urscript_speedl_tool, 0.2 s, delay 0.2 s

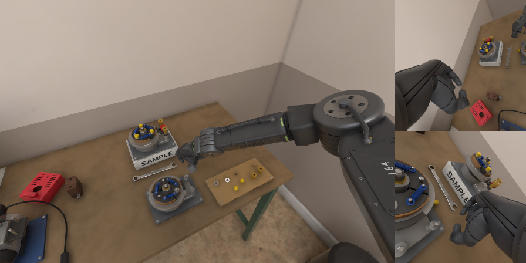R -38 543 403, 2 100 1, -76 1 65, 12, tips 14 22 90, 14 57 92, 5 36 62, -8 33 55, -18 33 49. L -441 242 269, 0 100 0, -28 0 -96, 4, tips 15 -27 91, 15 -51 91, 6 -36 63, -8 -34 55, -18 -33 50. Base. Camera 608, 0 68 73, 100 0 0

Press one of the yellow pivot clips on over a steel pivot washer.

speedl(in_tool([0.055, 0.076, 0.065, -0.05, -0.05, -1.15]), a=5) # right
rq_move(218) # right
set_thumb([0.000, 0.000, 0.000]) # right
set_index([0.000, 0.000, 0.000]) # right
set_middle([0.000, 0.000, 0.000]) # right
set_ring([0.000, 0.000, 0.000]) # right
set_little([0.000, 0.000, 0.000]) # right
speedl(in_tool([0.000, 0.000, 0.000, 0.00, 0.00, 0.00]), a=5) # left
rq_move(243) # left
set_thumb([0.000, 0.000, 0.000]) # left
set_index([0.000, 0.000, 0.000]) # left
set_middle([0.000, 0.000, 0.000]) # left
set_ring([0.000, 0.000, 0.000]) # left
set_little([0.000, 0.000, 0.000]) # left
set_base([0.000, 0.000, 0.00])
